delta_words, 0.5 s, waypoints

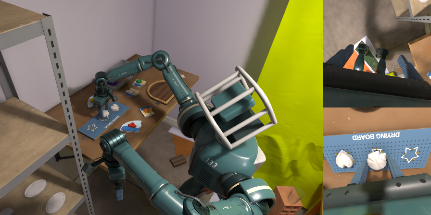R -245 867 978, -1 100 0, -36 0 -93, 47. L -103 744 477, 0 100 0, -30 0 95, 110. Base. Camera 1765, 5 64 77, 100 -7 0

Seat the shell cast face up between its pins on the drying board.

R down 5 cw 17 close 4 L right 0 B500500500
